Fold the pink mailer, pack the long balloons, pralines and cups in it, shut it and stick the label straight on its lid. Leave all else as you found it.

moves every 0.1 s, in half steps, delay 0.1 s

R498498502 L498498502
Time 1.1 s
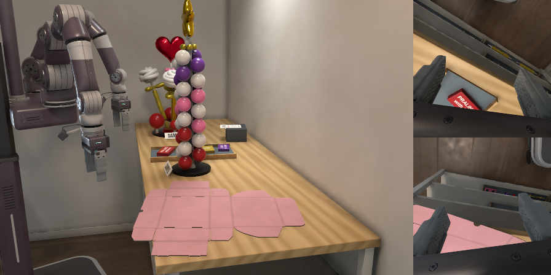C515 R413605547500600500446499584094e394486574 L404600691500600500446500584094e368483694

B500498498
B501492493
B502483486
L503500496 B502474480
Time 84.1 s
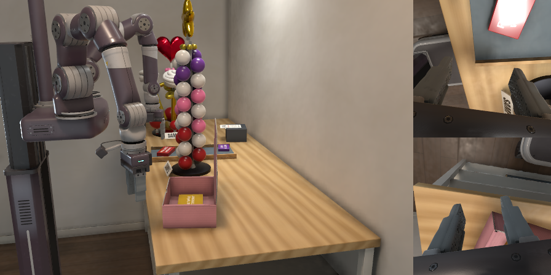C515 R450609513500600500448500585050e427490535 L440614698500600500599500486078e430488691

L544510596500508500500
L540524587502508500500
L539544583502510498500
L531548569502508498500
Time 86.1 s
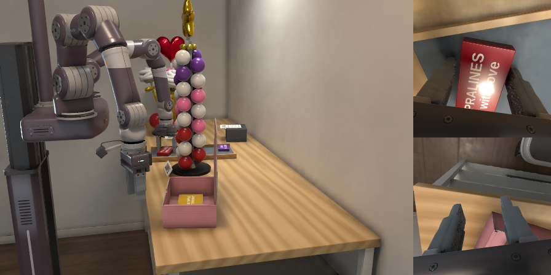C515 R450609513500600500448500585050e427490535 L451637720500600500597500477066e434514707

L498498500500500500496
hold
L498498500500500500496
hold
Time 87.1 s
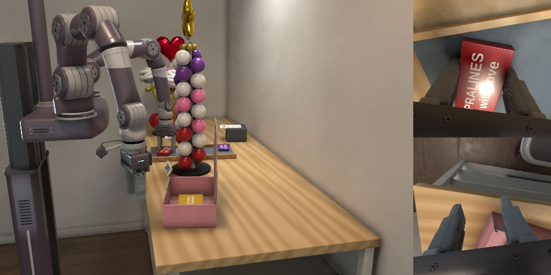C515 R450609513500600500448500585050e427490535 L451637720500600500597500477057e434513707

L498446500
L500422500
L500438500
L498474500
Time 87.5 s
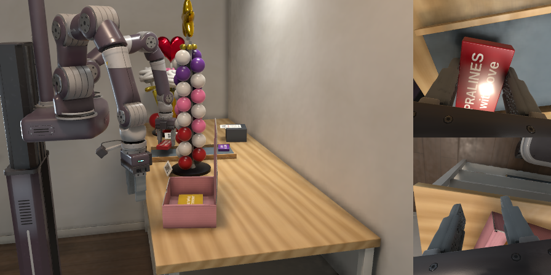C515 R450609513500600500448500585050e427490535 L451626720500600500597500477057e432504705

hold
hold
hold
hold
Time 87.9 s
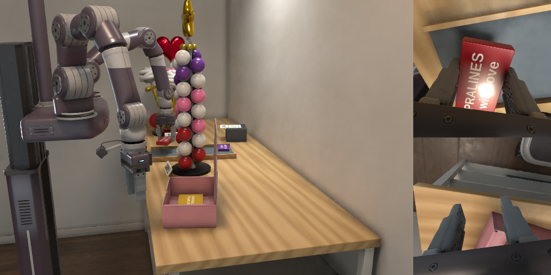C515 R450609513500600500448500585050e427490535 L451623720499600500597501477057e431501704

L486466479500496498500
L474438458500494498500
L467446442500492500500
L463470429500492502500
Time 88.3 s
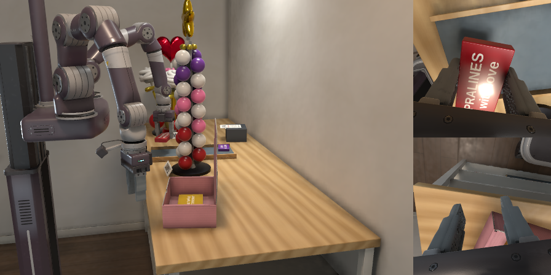C515 R450609513500600500448500585050e427490535 L448617716501600500598499479057e429494701

L460486415498492502500
L454496403498490502500
L453498397500490502500
L459498396500492500500
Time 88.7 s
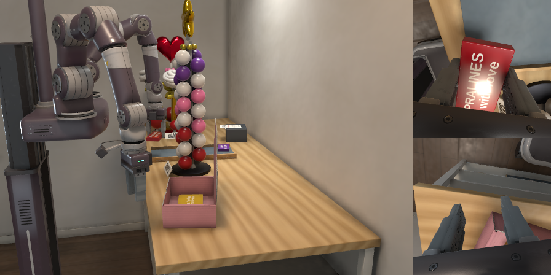C515 R450609513500600500448500585050e427490535 L440613698500600500599500486057e428488691

L471496398500492500500e521496427
L482496396498492500500
L492498395498492502500
L499500394498492500500
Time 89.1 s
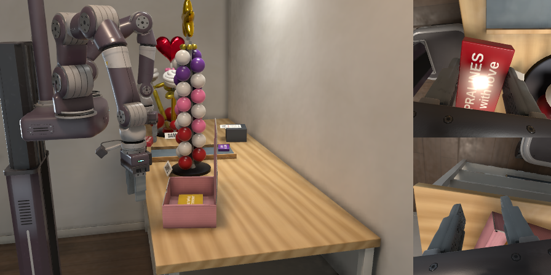C515 R450609513500600500448500585050e427489535 L434613675500600501600500493057e433486675

L505500391498492500500
L512498386496492499500
L523498384
L531500386496498497500
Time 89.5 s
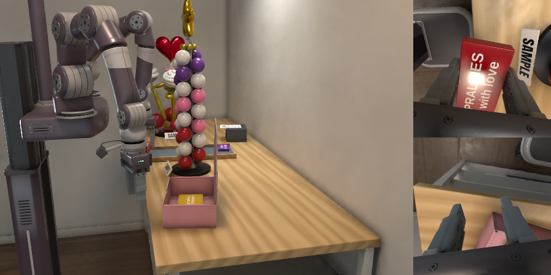C515 R450609513500600500448500585050e427489535 L436613651500600501600500499057e435486650

L534500389
L536500391
L539500396498500498500
L546500401496500497500
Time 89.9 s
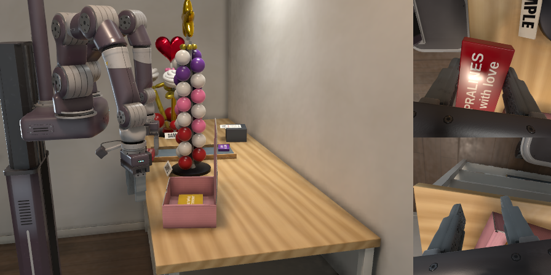C515 R450609513500600500448500585050e427489535 L443613626501600500600499500057e431487632

L560500402
L570500404496502497500
L574498405
L576498405496500497500
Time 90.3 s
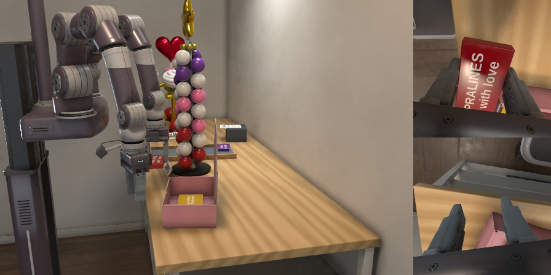C515 R450609513500600500448500585050e427489535 L456613605502600499600498500057e431493621

L576498403
L578498403496500497500
L578500403495500495500
L574500406
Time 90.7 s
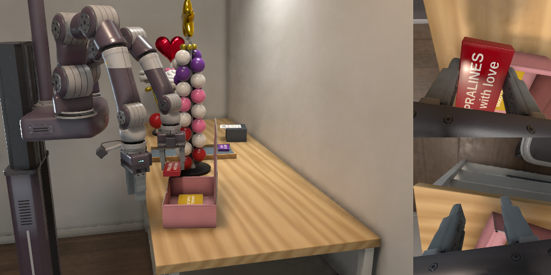C515 R450609513500600500448500585050e427489535 L472613584502600498600498500057e434504614

L557508426
L538522452496500497500
L521548476
L508572489497500495500
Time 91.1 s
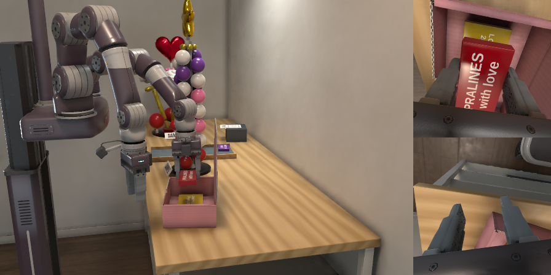C515 R450609513500600500448500585050e427489535 L485616568504600497600496500057e437523608

L501570496497500495500
L498554500
L500534500
L498520502498500498500
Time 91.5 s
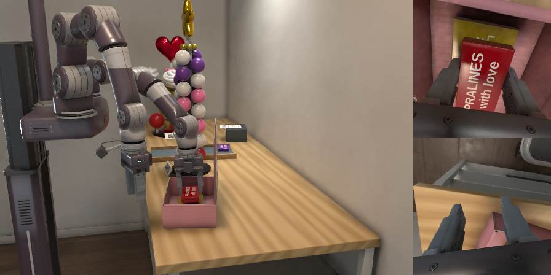C515 R450609513500600500448500585050e427489535 L486630566505600496600495500057e437538608

hold
hold
L498498502
hold
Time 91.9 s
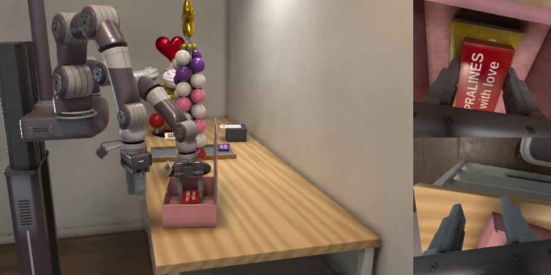C515 R450609513500600500448500585050e427489535 L486632566506600495600494500057e437540608

hold
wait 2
L497496504
hold
hold
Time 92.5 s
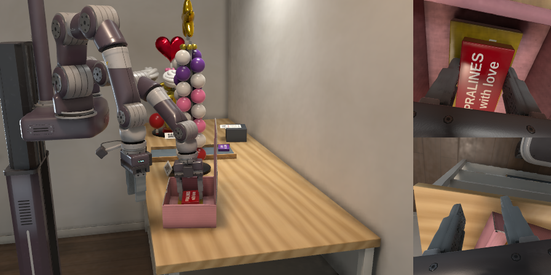C515 R450609513500600500448500585050e427489535 L486633566506600495600494500057e437540608

hold
L498498502500500500517
hold
hold
hold
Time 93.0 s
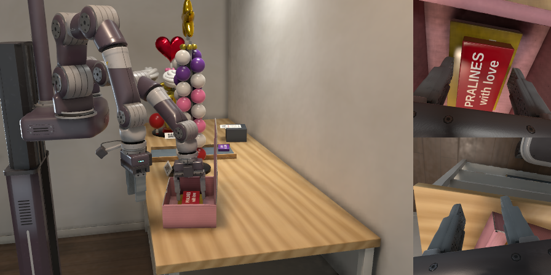C515 R450609513500600500448500585050e427489535 L487633566506600495600494500074e437540608

L497468504
L498414502
L495390505500500502500
L487406514502500502500
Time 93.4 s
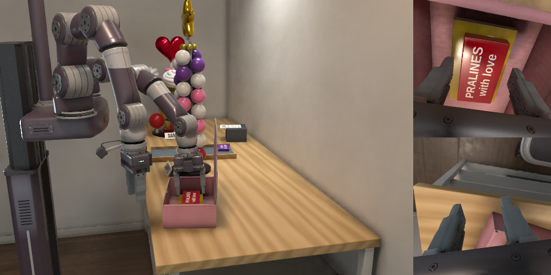C515 R450609513500600500448500585050e427489535 L487624566506600495600494500074e437531608

L473436533504500503500
L454466556
L438486577502500502500
L422498597502500502500
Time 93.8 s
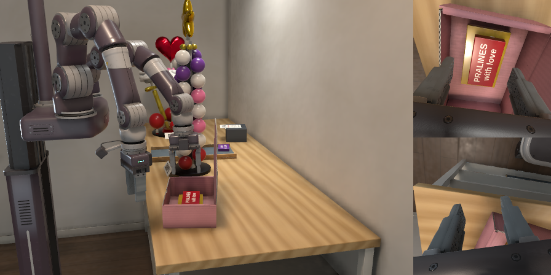C515 R450609513500600500448500585050e427489535 L481611573505600496600495500074e435511611

L414504605504500503500
L411504609
L414504607503500505500
L414506607
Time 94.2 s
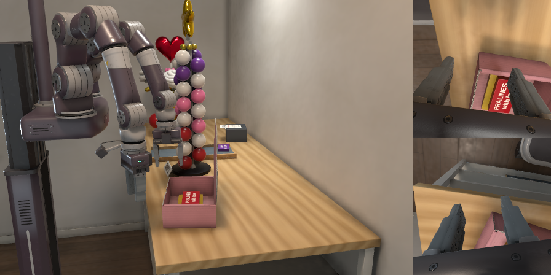C515 R450609513500600500448500585050e427489535 L464611594504600497600496500074e431496618

L418506606504500503500
L426504604504500503500
L438502608504500503500
L448500616504500503500
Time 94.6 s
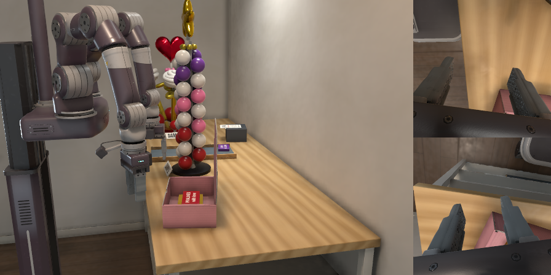C515 R450609513500600500448500585050e427489535 L447613616503600498600497500074e429489628

L455498624501500504500
L458498628501500504500
L469496628502482502460
L481496629502452500460
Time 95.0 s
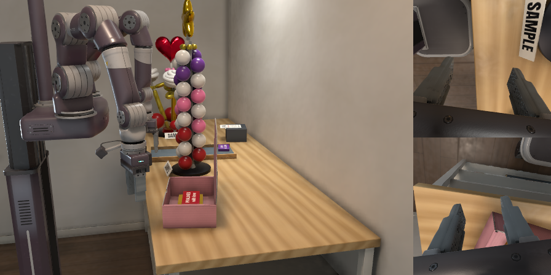C515 R450609513500600500448500585050e427489535 L437613643500600499600500500074e432487645

L489498628502430500460
L494498625502424500460
L503500617502422500466
L518500605502422500500
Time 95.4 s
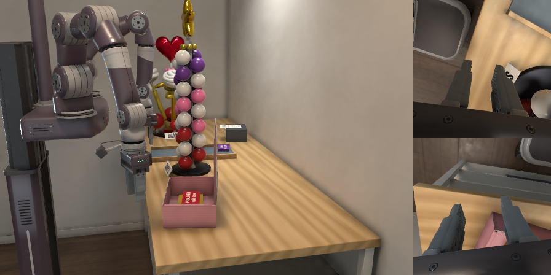C515 R450609513500600500448500585050e427489535 L435613671500600499590500543014e431486671

L539500593502422500500
L561498585502422500500
L581498573500422500500
L595502564500422500500
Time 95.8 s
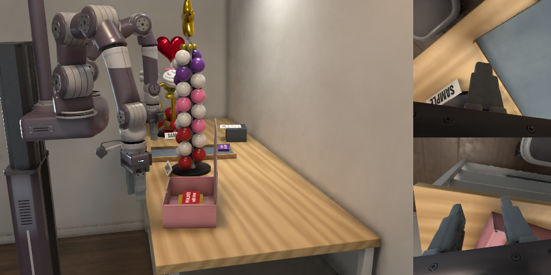C515 R450609513500600500448500585050e427489535 L443613691500600500551500586000e430488686

L607504556502424500500
L614504551502424500500
L618504552502424498500
L620502552502424498500
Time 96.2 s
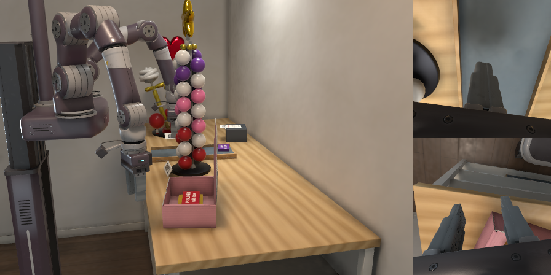C515 R450609513500600500448500585050e427489535 L465614704499600499495501600000e436496690

L614506551504442489500
L608516550511472474500
L604520551517494465500
L600520550518500463500
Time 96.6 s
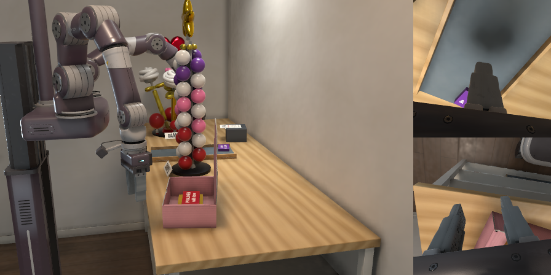C515 R450609513500600500448500585050e427489535 L491616716507600504455500589000e443509692

L600520550520502461500
L602522551520502461500
L580514540516502469500
L537506520
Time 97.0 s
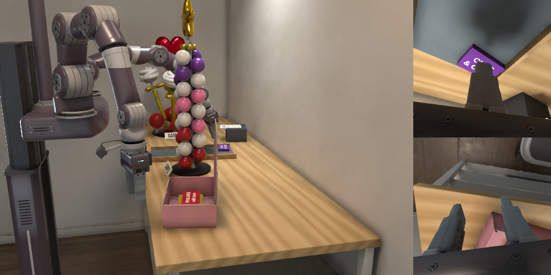C515 R450609513500600500448500585050e427489535 L513621727532593516455500589000e446523694

hold
hold
L498498500500500498500
hold
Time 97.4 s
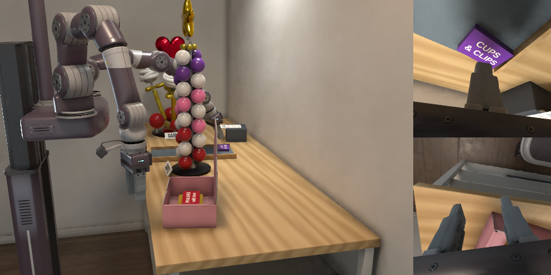C515 R450609513500600500448500585050e427489535 L518622729539590520455500589000e447526694

hold
hold
hold
L498498498
hold
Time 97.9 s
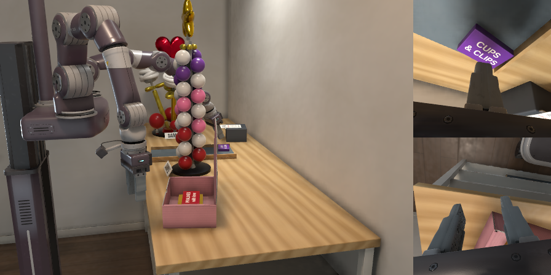C515 R450609513500600500448500585050e427489535 L518622729539590520455500589000e447526694

hold
hold
L501516506
L506532511
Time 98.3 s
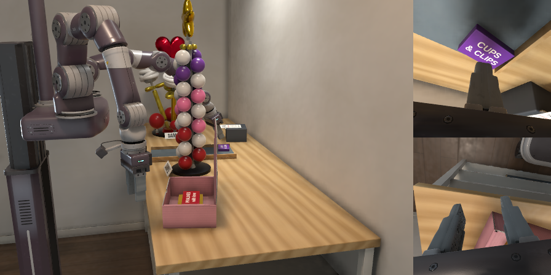C515 R450609513500600500448500585050e427489535 L518622729539590520455500589000e447526694

L510536512
L510536512500498498500
L504532509
L496526501
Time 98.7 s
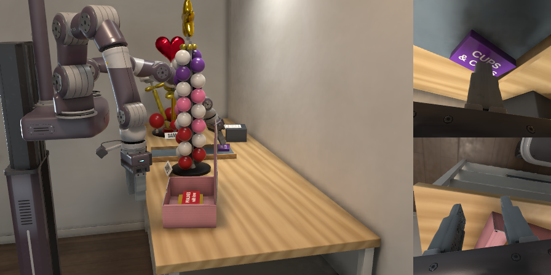C515 R450609513500600500448500585050e427489535 L520631731539590520454500589000e447538695

L474512485
L452508466
L439508457
L441506460
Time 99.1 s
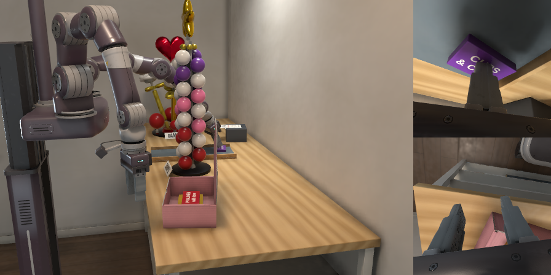C515 R450609513500600500448500585050e427489535 L515632727540589521454500589000e447534694

L460494474
L484478491499504506540
L494462501499520516540
L496452501497540526540
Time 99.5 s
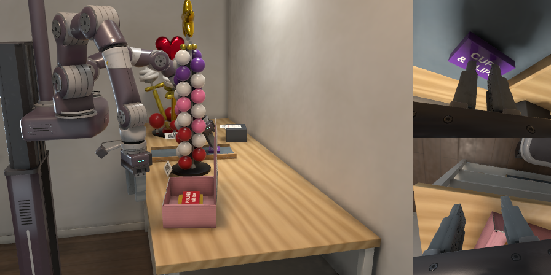C515 R450609513500600500448500585050e427489535 L508629723538590519457499590034e446525693

L488456498494552531540
L474470499489560533536
L471484502489552526500
L481494502493528515500
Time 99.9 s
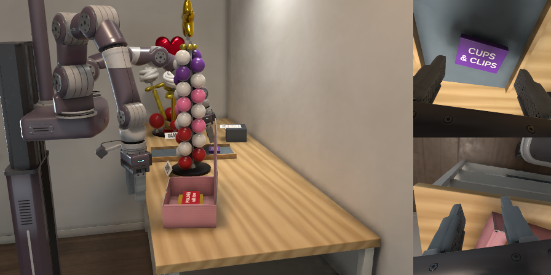C515 R450609513500600500448500585050e427489535 L505622723521598503496498600094e445521696

hold
hold
hold
L516528499500500498500
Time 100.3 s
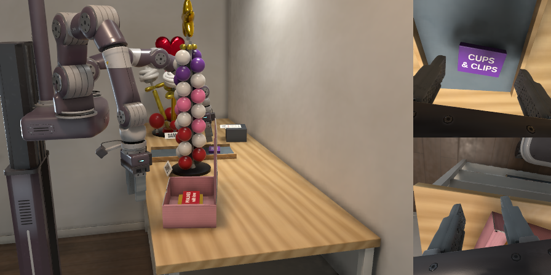C515 R450609513500600500448500585050e427489535 L503622723517598499503500600094e445523697

L533556500
L522560500
L506546499
L498532500
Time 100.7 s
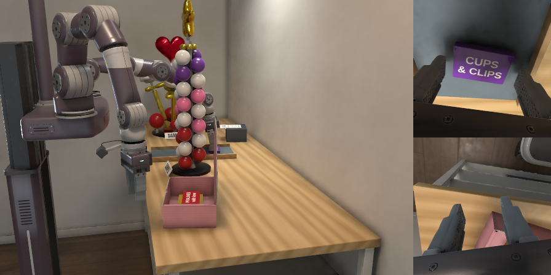C515 R450609513500600500448500585050e427489535 L508632723517598499503500600094e446537696

L498520500
L500510500
hold
hold
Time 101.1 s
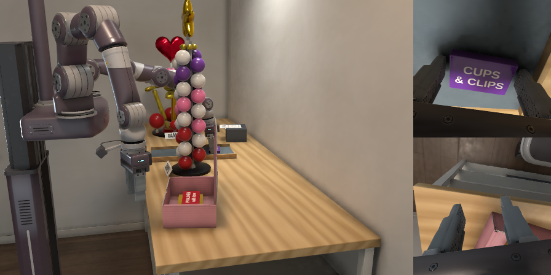C515 R450609513500600500448500585050e427489535 L508636723518598499503500600094e446543696

L498498500500500498496
hold
hold
hold
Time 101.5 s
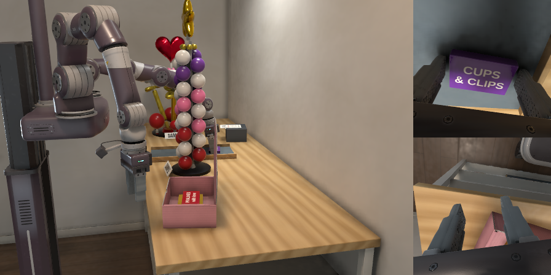C515 R450609513500600500448500585050e427489535 L508636723519598500503500600094e446542696

hold
L498498500500500500496
hold
L496498499500500500496
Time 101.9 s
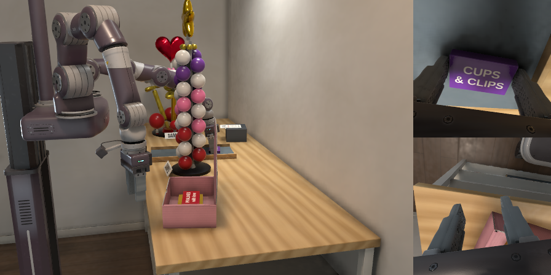C515 R450609513500600500448500585050e427489535 L508636723519598500503500600087e446542696

hold
L498498500500500500496
hold
L498498500500500500496
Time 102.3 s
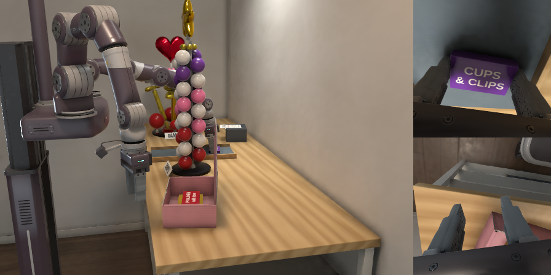C515 R450609513500600500448500585050e427489535 L508636723518598500503500600080e446542696

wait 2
L498496500500500500506
L498484502
L498468502
L498440500
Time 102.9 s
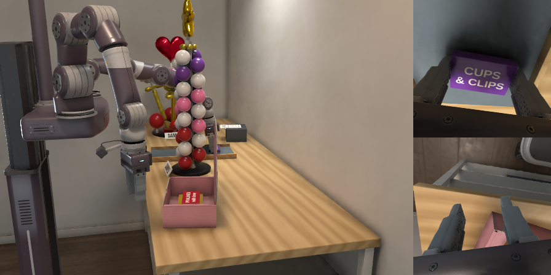C515 R450609513500600500448500585050e427489535 L508634724518598500503500600079e446541696

L498422500
L498442500
hold
L498498500
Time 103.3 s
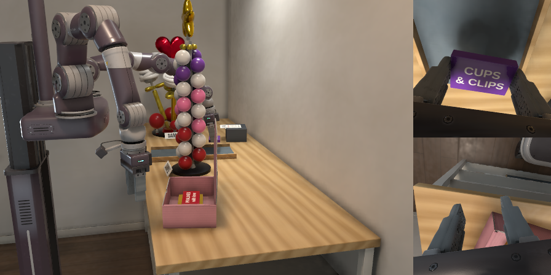C515 R450609513500600500448500585050e427489535 L508622723518598500503500600078e446528696

hold
L495494497
L478472487501500506500
L460452478500500512500
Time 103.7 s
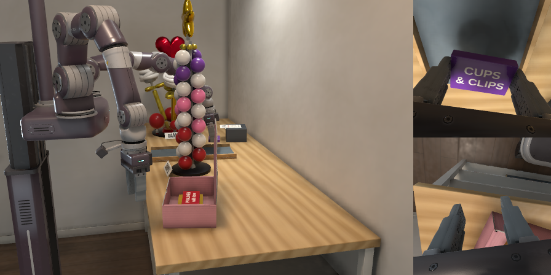C515 R450609513500600500448500585050e427489535 L507622723518598500503500600078e446527696

L449454471499500516500
L441470468500500518500
L429484459500500518500
L416490453499502516500
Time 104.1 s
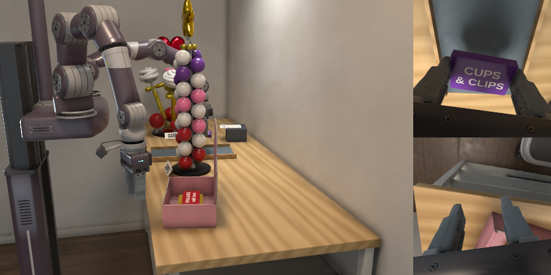C515 R450609513500600500448500585050e427489535 L496614716507600500503499600078e445514693

L398494451500502510500
L383496450499500506500
L376496449
L376498449
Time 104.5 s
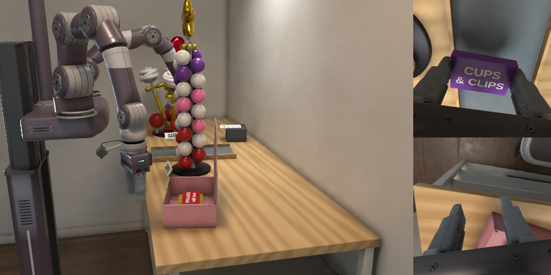C515 R450609513500600500448500585050e427489535 L474613705501600500504500600078e439500689

L378498447500500502500
L384498447
L401498442
L419498433
